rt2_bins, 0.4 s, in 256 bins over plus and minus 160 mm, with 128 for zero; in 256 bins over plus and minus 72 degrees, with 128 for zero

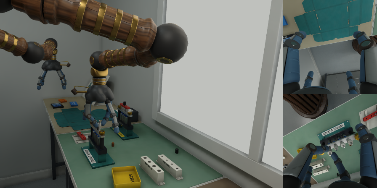R 522 -209 179, 0 0 -100, 97 -24 0, 15, tips 0 -17 177, 116 0 177, 0 18 178, -116 0 177. L 824 446 240, 0 0 -100, 0 -100 0, 195, tips 0 110 179, 110 0 179, 0 -110 179, -110 0 179. Camera -233 -817 520, 87 46 -20, 47 -88 4

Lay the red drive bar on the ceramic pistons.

0 145 157 161 128 128 149 166 128 109 129 145 128 117 128 147 128 111 128 117 128 128 128 128 128 128 0 128 128 128 128 128 128 128 128 128 128 128 128
